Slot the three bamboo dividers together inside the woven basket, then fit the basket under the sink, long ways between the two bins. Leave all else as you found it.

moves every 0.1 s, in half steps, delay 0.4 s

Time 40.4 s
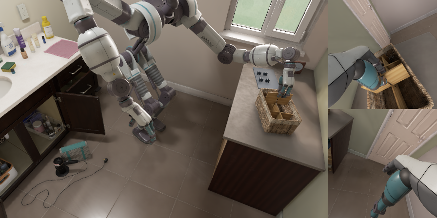C544 R486716431501600499578499438119t521486652i530630654m506630655e412575497 L698732533501600496504504600001t522453653i530433654m506432654e630722633

L500528500t502490497i499507498m500504498
L500516500t501497499i500502499m500501499
Lt500501500i500500499m500499500
Li500499500
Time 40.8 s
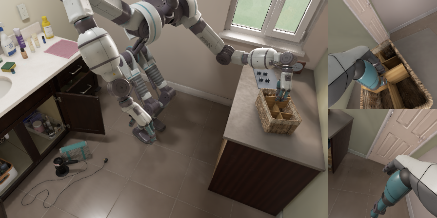C544 R486716431501600499578499438119t521486652i530630654m506630655e412575496 L698740533501600496504504600001t522453653i530433654m506432654e628724634

Lt500501500m500499500
Li500499500m500499500
Lt500503500i500497500m500497500
Lt500505500i500495500m500495500
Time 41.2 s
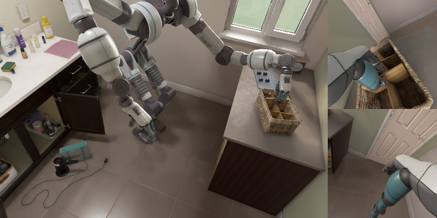C544 R486716431501600499578499438119t521486652i530630654m506630655e412575496 L698742533501600496504504600004t522455653i530431654m506430654e627725634

Lt500504500
Lt500502500i500497500
hold
hold
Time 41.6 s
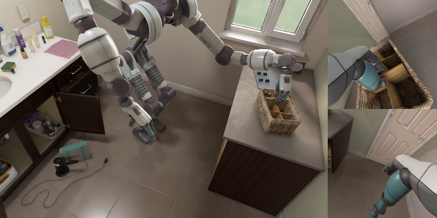C544 R486716431501600499578499438119t521486652i530630654m506630655e412575496 L698742533501600496504504600010t522458653i530428655m506427654e627725634

hold
L500486500
L500470500t500498500i500502500m500502500
L502460498504502500500t500495500i500505500m500505500
L500460498510502500500
L500470502t500496500i500506500m500505500
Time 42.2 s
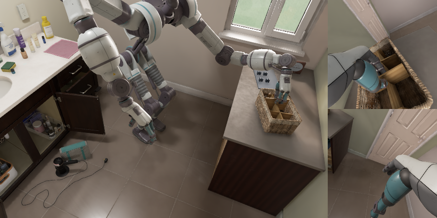C544 R486716431501600499578499438119t521486652i530630654m506630655e412575496 L698742533501600496504504600014t522460653i530425655m506425654e627725634

L498484508t500496500i500505500m500505500
L498494510500502502500t500496500i500506500m500505500
L500500510t500496500m500504500
L500512506500500500500t500496500
